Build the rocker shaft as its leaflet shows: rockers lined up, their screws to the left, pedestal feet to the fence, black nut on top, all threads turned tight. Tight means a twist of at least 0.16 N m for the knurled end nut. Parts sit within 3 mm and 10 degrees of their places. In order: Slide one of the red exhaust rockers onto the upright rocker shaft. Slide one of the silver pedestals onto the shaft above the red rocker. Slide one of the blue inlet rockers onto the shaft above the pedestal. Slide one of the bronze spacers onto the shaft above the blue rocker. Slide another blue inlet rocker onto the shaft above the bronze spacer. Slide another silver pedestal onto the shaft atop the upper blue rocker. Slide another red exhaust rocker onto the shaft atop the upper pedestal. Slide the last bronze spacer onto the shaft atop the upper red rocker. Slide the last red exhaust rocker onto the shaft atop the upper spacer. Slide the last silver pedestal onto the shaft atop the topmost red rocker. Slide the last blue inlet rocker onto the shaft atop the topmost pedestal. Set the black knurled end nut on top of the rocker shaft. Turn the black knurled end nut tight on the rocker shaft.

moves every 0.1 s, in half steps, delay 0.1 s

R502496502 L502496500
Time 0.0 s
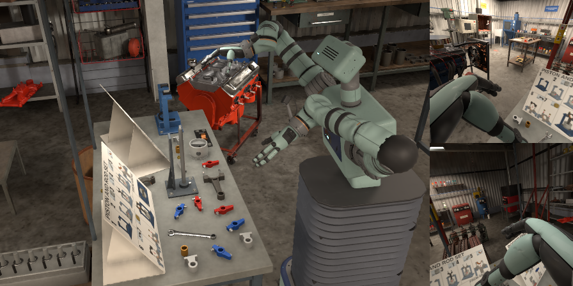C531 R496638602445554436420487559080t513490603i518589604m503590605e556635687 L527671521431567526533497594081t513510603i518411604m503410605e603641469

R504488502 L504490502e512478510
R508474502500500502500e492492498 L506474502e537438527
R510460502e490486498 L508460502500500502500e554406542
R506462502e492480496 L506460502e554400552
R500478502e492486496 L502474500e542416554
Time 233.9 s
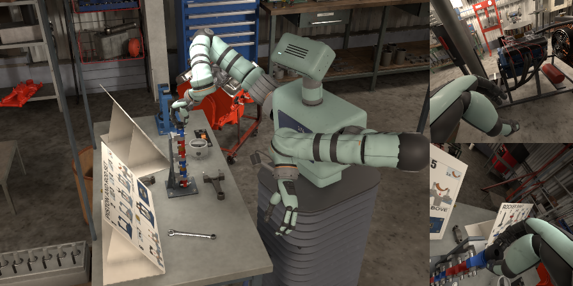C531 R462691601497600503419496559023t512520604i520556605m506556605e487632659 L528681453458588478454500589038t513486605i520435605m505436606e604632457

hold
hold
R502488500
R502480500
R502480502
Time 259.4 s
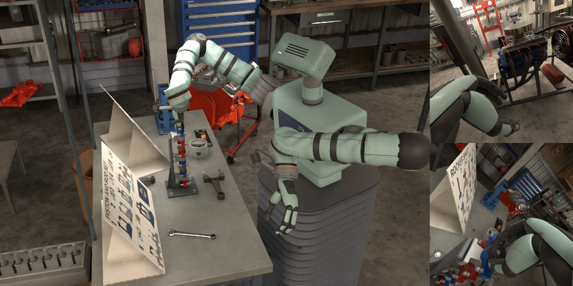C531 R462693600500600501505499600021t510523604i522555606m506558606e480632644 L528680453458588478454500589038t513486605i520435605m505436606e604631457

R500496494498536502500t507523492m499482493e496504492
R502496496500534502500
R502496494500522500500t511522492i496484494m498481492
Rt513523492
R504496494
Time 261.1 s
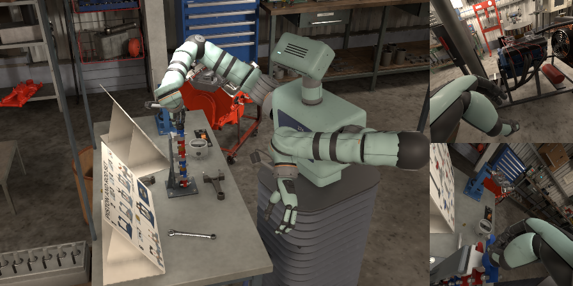C531 R461693602500600501530499595003t525537600i520550604m505556605e479633643 L528680454458588478454500589038t513486605i520435605m505436606e604632457

Rt493499500i499499499m500493497
Rt492485504i500509501m500502499
Rt492477505i501514501m501507500
Rt490476505i500513501m501507500
Rt488482502i499511500m501505500
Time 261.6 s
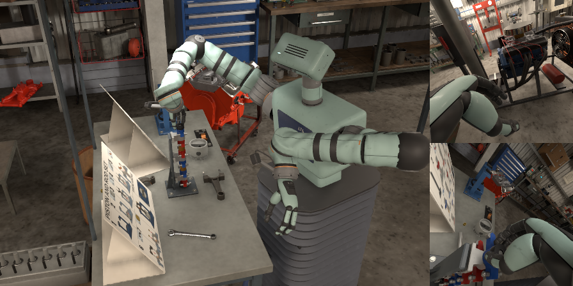C531 R461693600500600501530499595026t519522604i521560605m505563605e479633643 L528681453458588478454500589038t513486605i520435605m505436606e604632457

Rt494494500i499504500m500503500
Rt498500500i499500500m500501500
R502498506i500498500m500499500
R508498508t501502500
R510490510500502500500
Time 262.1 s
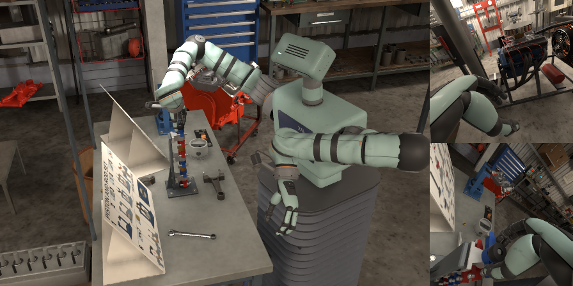C531 R462693600500600501530499595040t513513605i519565605m506566605e479633643 L528681453458588478454500589038t513486605i520435605m505436606e604632457

R506470508
R506456504t500496500i500504500m500504500
R508458500498502502500t500490500i500509500m500510500
R516464499496504506500t500485500i500515500m500515500
R530474499493508514500t500482500i500517500m499517500e517486517
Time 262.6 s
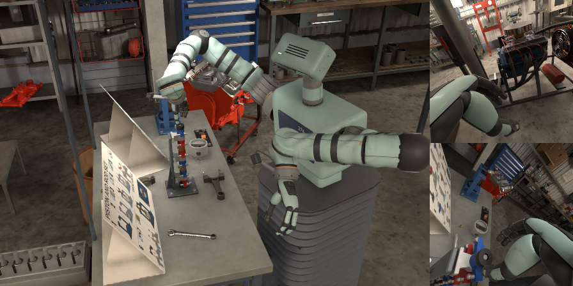C531 R464684601499600500532501595049t513509605i520571606m506571605e483629645 L528681453458588478454499589038t513486605i520435605m505436606e604632457

R542480498489512520500t500483499i500513500m499516500e515494525
R554480500489516522500t500489498i500507499
R564476499489520520500i500505499
R574470495487524515500
R580466493488526506500
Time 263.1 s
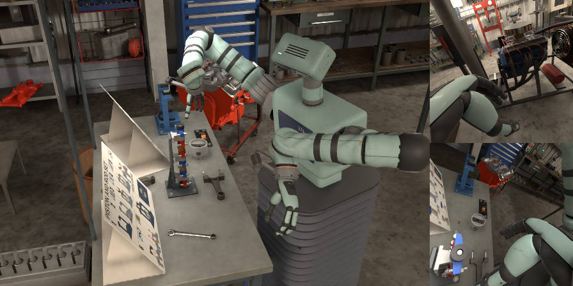C531 R477678600479597491544517588080t513490603i520586605m505589606e487628652 L528681453458588478454499589038t513486605i520435605m505436606e604632457

R582472493494528494500
R580484491499528486500
R570502491503524480500
R556514494507520474500
R544516496507516474500
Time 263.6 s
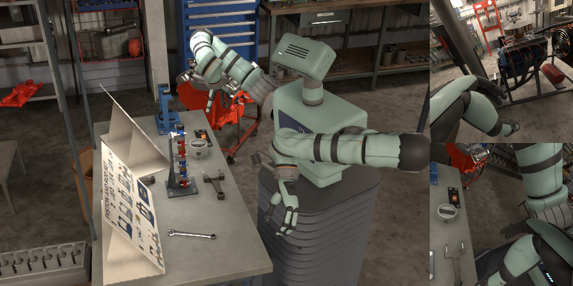C531 R498675598485599494565515574080t513490603i520588605m505589606e485630653 L528681453458588478454499589038t513486605i520435605m505436606e604632457

R532516497507512478500
R524512499505508484500
R516506499504506490500
R508502500502504494500
hold
